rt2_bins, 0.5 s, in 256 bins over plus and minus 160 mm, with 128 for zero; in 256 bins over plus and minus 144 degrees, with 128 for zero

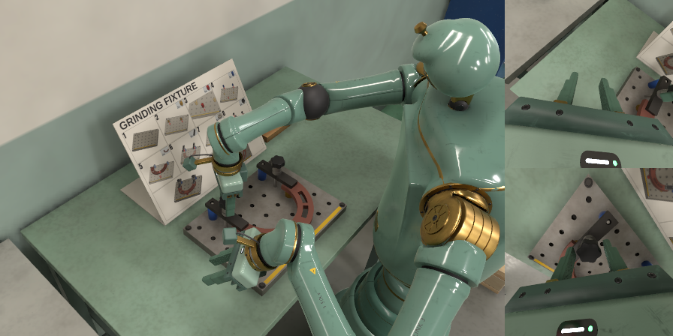R 531 84 121, 0 1 -100, 46 -89 0, 50. L 508 301 157, 73 -2 -69, -3 -100 -1, 39. Base. Camera 351 804 960, 12 -71 -70, -98 -20 3

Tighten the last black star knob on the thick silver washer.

0 128 128 128 128 128 135 232 128 128 128 128 128 128 166 128 128 128
